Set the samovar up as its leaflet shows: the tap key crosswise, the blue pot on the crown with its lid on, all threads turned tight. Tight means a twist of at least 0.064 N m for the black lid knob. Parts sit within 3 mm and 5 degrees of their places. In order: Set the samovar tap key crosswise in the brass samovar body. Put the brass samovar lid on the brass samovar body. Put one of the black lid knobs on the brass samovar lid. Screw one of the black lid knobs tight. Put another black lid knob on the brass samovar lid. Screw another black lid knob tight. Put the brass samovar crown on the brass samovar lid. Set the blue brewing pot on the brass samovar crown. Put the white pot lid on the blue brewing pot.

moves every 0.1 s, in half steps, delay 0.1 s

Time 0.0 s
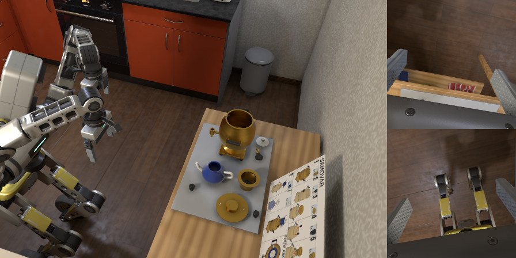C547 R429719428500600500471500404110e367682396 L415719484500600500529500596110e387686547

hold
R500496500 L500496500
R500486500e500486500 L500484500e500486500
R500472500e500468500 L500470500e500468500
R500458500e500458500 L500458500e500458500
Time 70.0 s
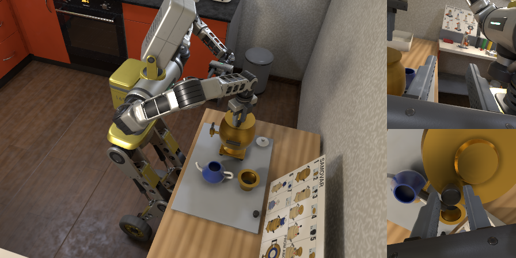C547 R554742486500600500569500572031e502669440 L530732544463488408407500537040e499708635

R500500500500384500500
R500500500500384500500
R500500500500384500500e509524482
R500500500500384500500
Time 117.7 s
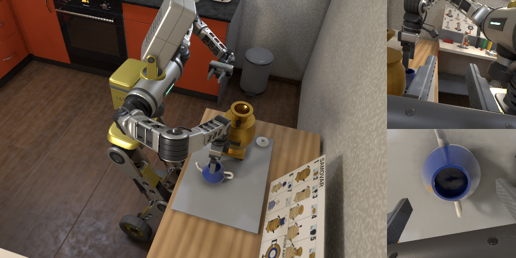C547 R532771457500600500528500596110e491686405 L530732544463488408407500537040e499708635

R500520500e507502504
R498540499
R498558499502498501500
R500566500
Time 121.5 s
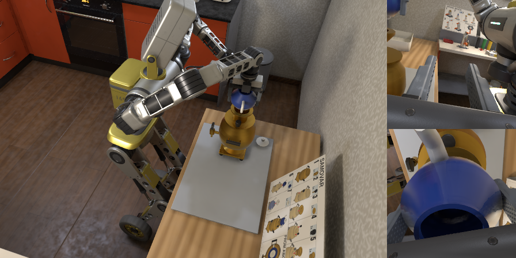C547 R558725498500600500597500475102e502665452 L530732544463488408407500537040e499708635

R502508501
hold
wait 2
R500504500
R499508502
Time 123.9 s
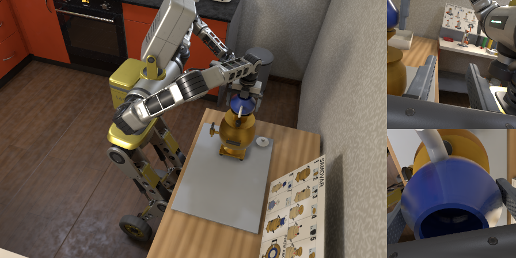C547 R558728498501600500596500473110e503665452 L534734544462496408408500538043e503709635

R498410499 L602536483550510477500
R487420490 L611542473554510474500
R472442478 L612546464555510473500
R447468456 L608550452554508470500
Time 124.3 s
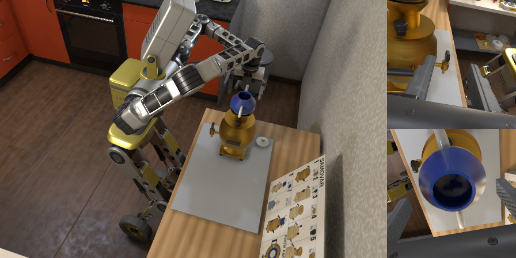C547 R556711497501600500596499473110e498661451 L556742540457536417411500546043e525716627

R423490438 L603554444552508469500
R409504430 L596556437552510469500e603508406
R406514428 L589562433551510468500e593496395
R406524428e419490419 L580568427549510467500e580492390
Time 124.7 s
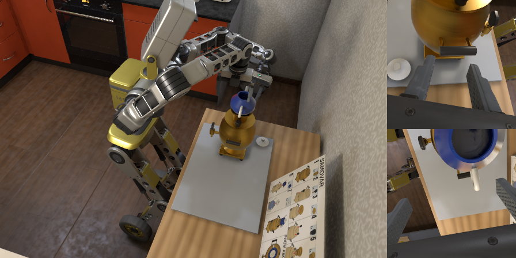C547 R539709483501600500596499473110e483654432 L578753528464573442415500552043e548719607

R406530428 L569576427545508469500
R408534429 L556582433541508471500
R411536431 L541586441536508473500
R416542434 L523576463524506480500
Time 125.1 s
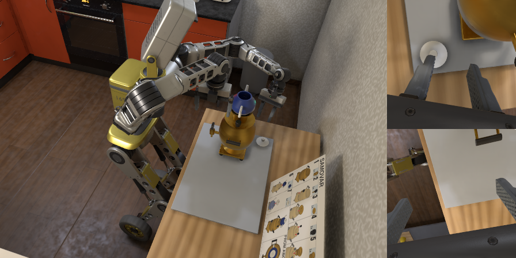C547 R519716467501600501596499473110e465657415 L592770513479593471419500558043e560720583

R424546441 L509558485515504488500
R444544458 L504534498
R468536476
R486520489
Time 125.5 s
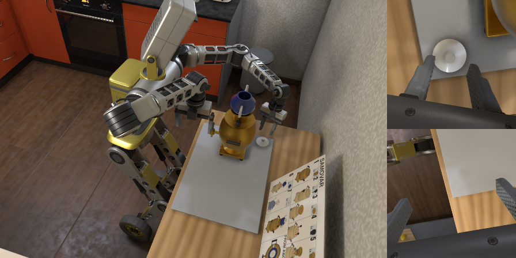C547 R505725456501600501596499473110e454664405 L594780509486597481420500560043e561722579

hold
hold
hold
L500516500
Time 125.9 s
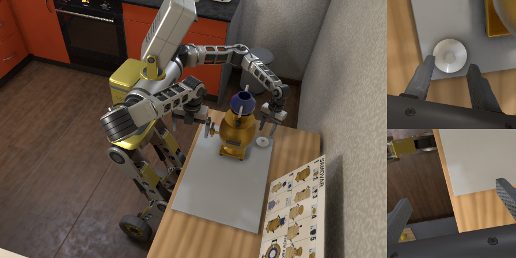C547 R504726455501600500596500473110e453664404 L594780509486597481420500560043e561722579

L497534501
L497548501
L500552500
R500502500 L500546500
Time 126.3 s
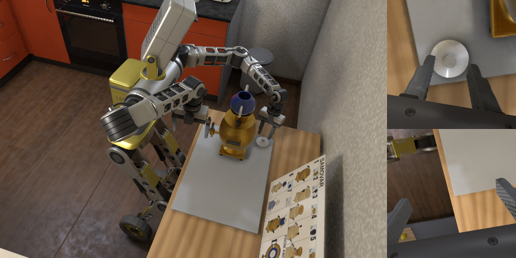C547 R504726455500600500596500473110e453664404 L594789509486597481420500560043e561726578

L500532500
L501516498
L500506500
hold
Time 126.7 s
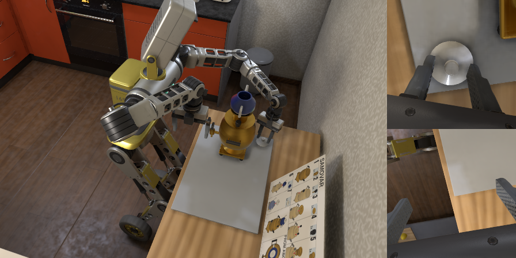C547 R504727455500600500596500473110e453664404 L594794509486597481420500560043e560728577

hold
L500500500500500500460
L500500500500500500460
L500500500500500500460
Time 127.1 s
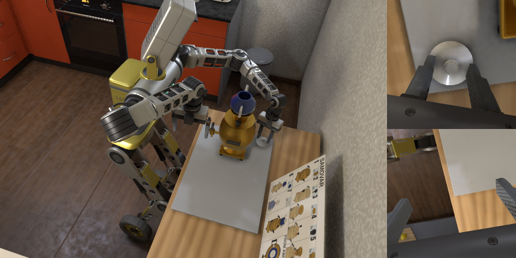C547 R504727455500600500596500473110e453664404 L594794509486597481420500560016e560728578

hold
L500496500
L500474500500498500500
L501446498
L499418497500496500500
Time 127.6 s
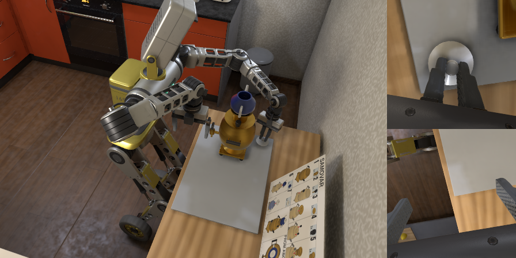C547 R504727455500600500596500473110e453664404 L594790509486597481419500559016e561725578

L497398498500494500500
L496386500500492500500e503448507
L494384499502492501500e502446504
R500500500 L493386496501490503500e499448502
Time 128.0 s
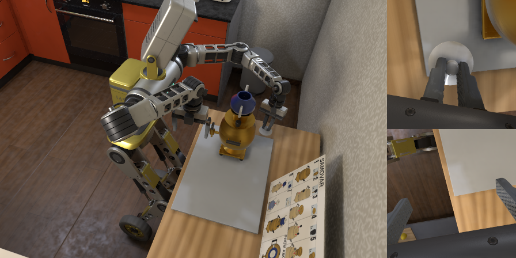C547 R504726455500600500596500473110e454663404 L593767509487597480417501555016e561715580

Re497502505 L490388496499486502500e498450499
L487384494500484500500
L483386494500482500500
L479386492500478500500
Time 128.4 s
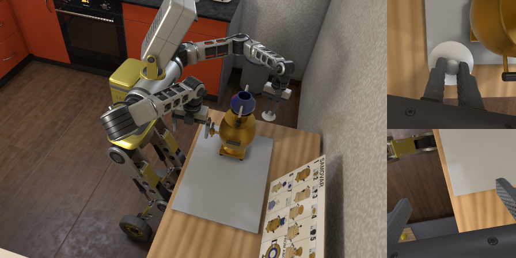C547 R504727455500600500596500473110e453664405 L591742508489597478411500546016e560704580

L475390491500472500500
L471392489500468500500
L463392487500462500500
L453398485502454501500
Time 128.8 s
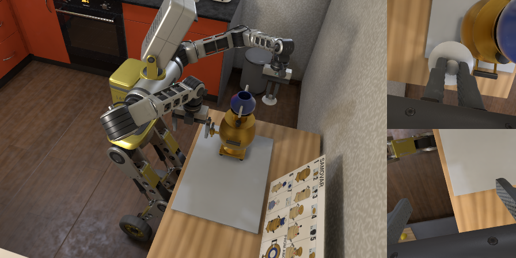C547 R504727455500600500596500473110e453664405 L585718506494597476403500525016e558692577

L443406481500444500500
L433424479500432500500e475442494
L424446479500422500500e473442495
L422480478500418500500e476454497
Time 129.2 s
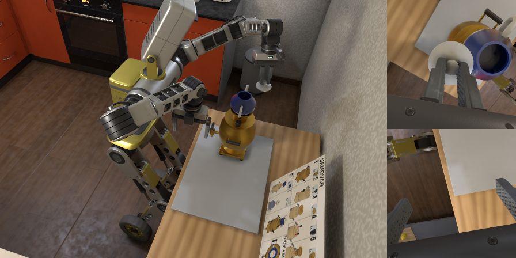C547 R504727455500600500596500473110e453664405 L572699502506597477402501479016e553680576

L430512480499422502500e482466496
L452534487499442502500
L474540493499464502500
L489526498499482502500
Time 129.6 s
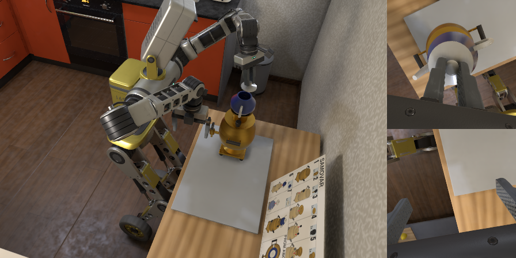C547 R504727455500600500596500473110e453664405 L559703498516597482424501435016e551675575

hold
L500500500
hold
hold
L502504501
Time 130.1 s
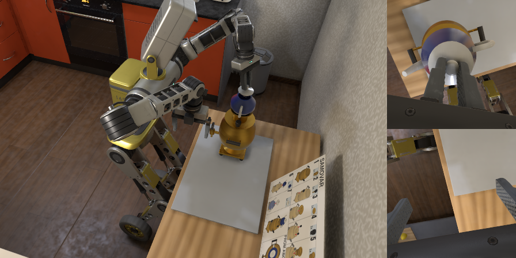C547 R504727455500600500596500473110e453664405 L558705498516597483427500431016e551676575

L501508503
L499510502
L499510502
L500510500
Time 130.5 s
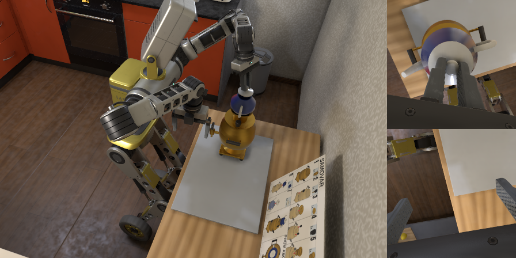C547 R504727455500600500596500473110e453664405 L558707498517597482427500431016e551677576

L500510500
L500510500
L500510500
L500512500
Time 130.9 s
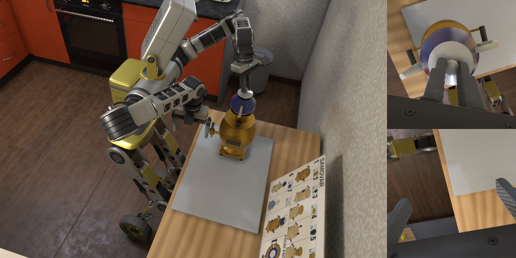C547 R504727455500600500596500473110e453664405 L558709498517597482427500431016e552678576

L500512500
L500510500
L500508500
hold
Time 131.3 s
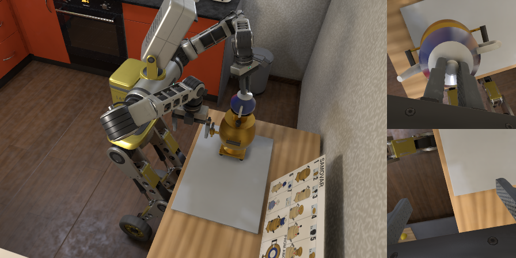C547 R504727455500600500596500473110e453664405 L558711498516597482427500431016e552679577

L500502500
hold
hold
L500502500501500498526
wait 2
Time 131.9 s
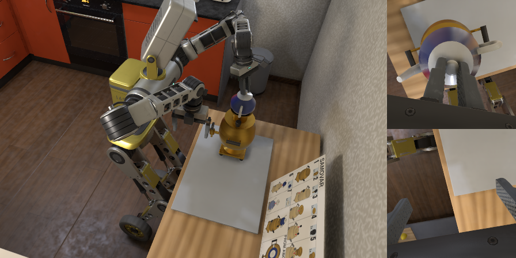C547 R504727455500600500596500473110e453664405 L558711498517597483427501431016e552678577

hold
hold
hold
hold
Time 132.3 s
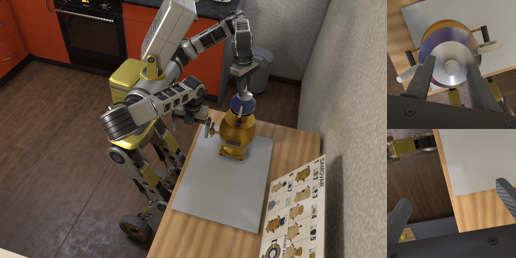C547 R504727455500600500596500473110e453664405 L558712498517597483427501431042e552678577

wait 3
L500476500
L496454502502500501500
L474458508504500505500
L448474515508500510500
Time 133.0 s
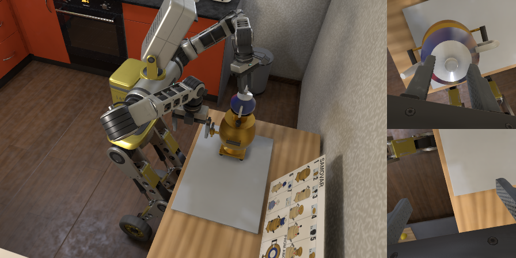C547 R504727455500600500596500473110e453664405 L557706498516597484427501431042e551675575

L418494527511500512500
L395512533513500513500e485480505
L386524535515500514500e486482503
L393532532515500514500e489486498
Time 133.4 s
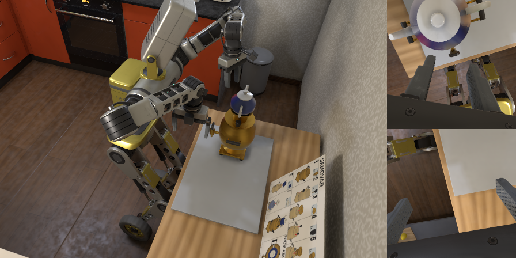C547 R504727455500600500596500473110e453664405 L538705504508599492427500431042e548672576

L419532525513500513500
L447524517508500510500
L473514509505500508500
hold
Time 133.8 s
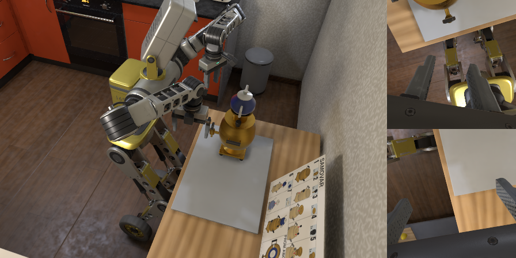C547 R504727455500600500596500473110e453664405 L522711509500600500427500431042e547671575

hold
hold
hold
hold
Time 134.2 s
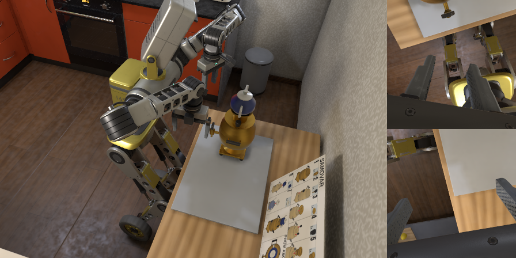C547 R504727455500600500596500473110e453664405 L522712509499600500427500431042e547671575

hold
hold
hold
hold
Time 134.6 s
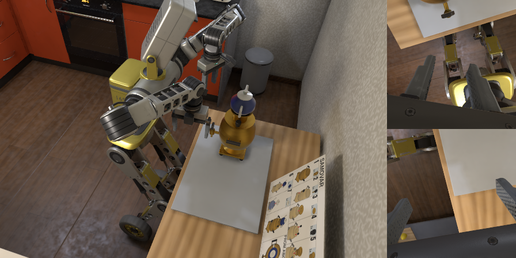C547 R504727455500600500596500473110e453664405 L522712509499600500427500431042e547671575

hold
hold
hold
hold
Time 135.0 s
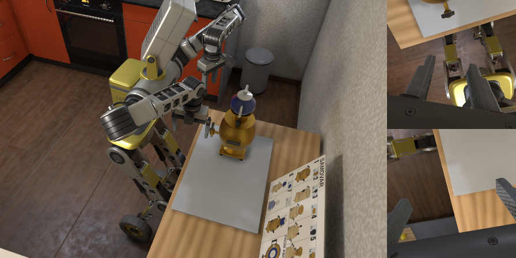C547 R504727455500600500596500473110e453664405 L522712509499600500427500431042e547671575

done
